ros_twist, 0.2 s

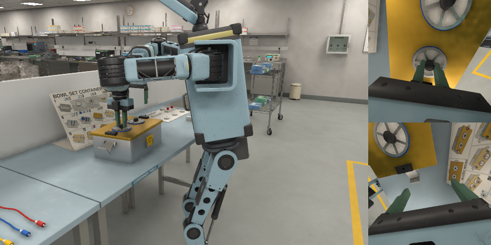R 350 -212 202, 1 0 -100, 92 -39 1, 104. L 383 49 147, 0 0 -100, -92 39 0, 23. Base. Camera 128 1250 510, -2 -96 -28, -100 2 1

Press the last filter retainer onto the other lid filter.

right_twist: {linear: {x: 0.000, y: 0.000, z: 0.000}, angular: {x: 0.00, y: 0.00, z: 0.00}}
right_gripper: {position: 0.104}
left_twist: {linear: {x: 0.000, y: 0.002, z: -0.024}, angular: {x: 0.00, y: 0.00, z: 0.00}}
left_gripper: {position: 0.000}
cmd_vel: {linear: {x: 0.000, y: 0.000}, angular: {z: 0.00}}
